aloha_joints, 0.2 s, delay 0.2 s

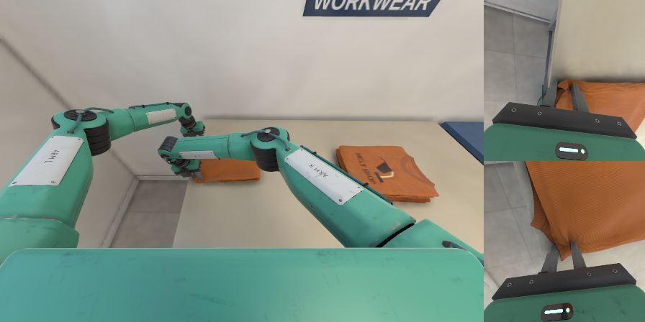R joints 74 -22 -107 51 -99 86 -104, 523 211 18, 0 -23 -97, 1 -97 23, 26. L joints 81 25 -112 52 114 -59 20, 751 226 19, 1 -24 -97, 0 -97 24, 29. Torso joints 682. Base. Head 0 53. Camera 131 2 665, 60 0 -80, 0 -100 0
[1.418, 0.444, -1.952, 0.913, 1.983, -1.027, 0.350, 0.26, 1.291, -0.391, -1.867, 0.892, -1.719, 1.494, -1.808, 0.24, 0.682, 0.000, 0.000, 0.000, 0.000, 0.919]

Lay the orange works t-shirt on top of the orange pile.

[1.400, 0.451, -1.920, 0.906, 2.009, -1.025, 0.317, 0.21, 1.292, -0.381, -1.868, 0.904, -1.719, 1.493, -1.807, 0.19, 0.682, 0.000, 0.000, 0.000, 0.000, 0.918]
